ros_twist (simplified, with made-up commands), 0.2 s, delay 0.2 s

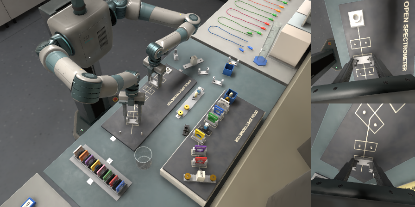R 492 -147 25, 21 -30 -93, 83 56 0, 64. L 418 139 21, 0 1 -100, 100 0 0, 64. Base. Camera 1043 -646 1243, -35 45 -82, 78 62 0

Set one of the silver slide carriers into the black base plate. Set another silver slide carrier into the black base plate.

right_twist: {linear: {x: 0.002, y: -0.003, z: -0.007}, angular: {x: 0.00, y: 0.01, z: 0.04}}
right_gripper: {position: 0.075}
left_twist: {linear: {x: -0.001, y: 0.001, z: -0.002}, angular: {x: 0.00, y: 0.00, z: 0.00}}
left_gripper: {position: 0.075}
cmd_vel: {linear: {x: 0.000, y: 0.000}, angular: {z: 0.00}}
